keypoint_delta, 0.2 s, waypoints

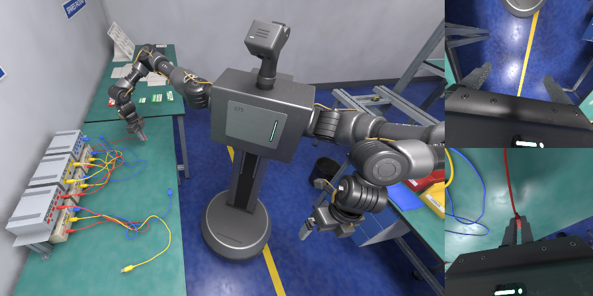R -426 816 875, 21 98 -5, 21 0 98, 10. L 319 571 237, 0 100 0, 99 0 15, 110. Camera 883, 4 71 71, 100 -5 0

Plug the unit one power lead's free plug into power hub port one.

R494483452490500493499501469 L500500500
